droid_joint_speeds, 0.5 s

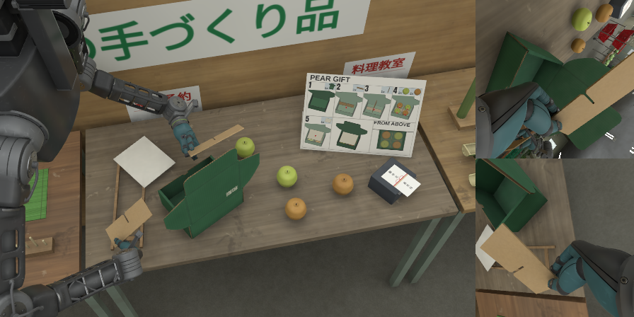R joints -12 52 -47 104 71 -53 52, 127 -154 935, -71 63 -33, 44 3 -90, 0, tips 15 38 124, 24 51 126, 6 53 125, -10 43 56. L joints -18 13 0 77 111 -72 46, 345 142 1025, 19 -82 53, -37 44 82, 0, tips 15 -37 124, 24 -50 125, 6 -51 124, -10 -43 55. Torso joints 646. Base. Camera 581 -815 2349, -5 57 -82, 100 4 -4

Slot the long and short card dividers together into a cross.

[0.14, 0.05, -0.20, 0.33, -0.61, -0.16, -0.29, 1.00, 0.000, 0.000, 0.000, 0.000, 0.000, 0.000, 0.000, 0.000, 0.000, 0.000, 0.000, 0.000, 0.50, 0.02, 0.01, -0.64, 0.01, -0.49, -1.07, 1.00, 0.000, 0.000, 0.000, 0.000, 0.000, 0.000, 0.001, -0.003, 0.001, 0.000, 0.000, 0.000, 0.000, 0.000, 0.000, 0.000]
